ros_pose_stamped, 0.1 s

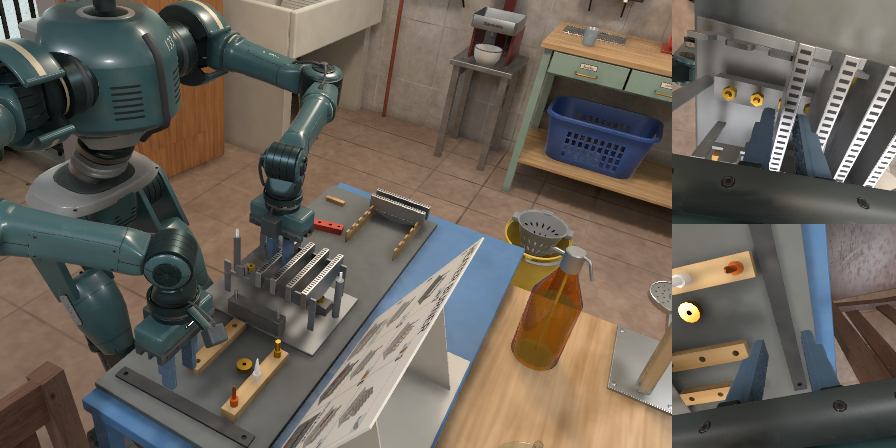R 481 -340 95, 0 0 -100, 3 -100 0, 34. L 453 -31 98, -1 1 -100, 100 0 -1, 19. Base. Camera 901 -760 759, -35 75 -56, 87 48 10
right_pose: {position: {x: 0.4809, y: -0.3398, z: 0.0948}, orientation: {x: 1.000, y: 0.015, z: -0.001, w: 0.001}}
right_gripper: {position: 0.0335}
left_pose: {position: {x: 0.4532, y: -0.0311, z: 0.0978}, orientation: {x: -0.707, y: -0.707, z: -0.001, w: 0.007}}
left_gripper: {position: 0.0193}
base: {forward: 0.0000, left: 0.0000, turn_left: 0.000}

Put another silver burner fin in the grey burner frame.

right_pose: {position: {x: 0.4806, y: -0.3398, z: 0.0952}, orientation: {x: 1.000, y: 0.015, z: -0.001, w: 0.001}}
left_pose: {position: {x: 0.4532, y: -0.0311, z: 0.1048}, orientation: {x: -0.701, y: -0.713, z: -0.001, w: 0.007}}
left_gripper: {position: 0.0266}
